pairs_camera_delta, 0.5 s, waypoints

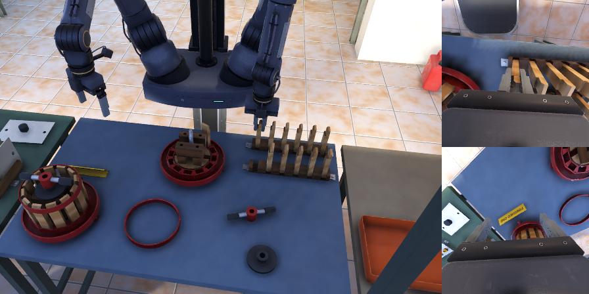R -388 -128 1098, -1 71 71, 80 43 -42, 100. L 136 -71 1270, -1 71 71, 99 12 -10, 16. Base. Camera 931, 0 -71 -70

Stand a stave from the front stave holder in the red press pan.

R: position x=+0 y=+0 z=+0 | L: position x=-2 y=-12 z=-13 rotation rx=-0.3 ry=-0.3 rz=-0.2 grip=-16 | base forward=+0 left=+0 turn_left=+0.0
